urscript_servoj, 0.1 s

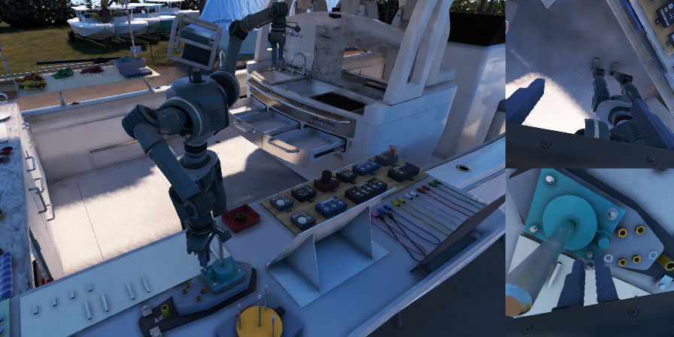R joints -16 116 -28 84 -53 53 -23, 325 -618 119, 0 0 -100, 2 -100 0, 14. L joints -1 141 36 93 -33 108 -148, 312 276 536, 0 0 -100, 0 -100 0, 110. Torso joints 509. Base. Camera 689 -1257 865, -27 82 -51, 95 31 0
servoj([-0.2876, 2.0190, -0.4860, 1.4677, -0.9212, 0.9168, -0.4038]) # right
rq_move(222) # right
servoj([-0.0115, 2.4652, 0.6368, 1.6293, -0.5673, 1.8933, -2.5872]) # left
rq_move(0) # left
set_torso([0.509])
set_base([0.000, 0.000, 0.0000])

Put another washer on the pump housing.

servoj([-0.2902, 2.0173, -0.4846, 1.4674, -0.9228, 0.9147, -0.4038]) # right
rq_move(233) # right
set_base([0.000, 0.000, -0.0001])
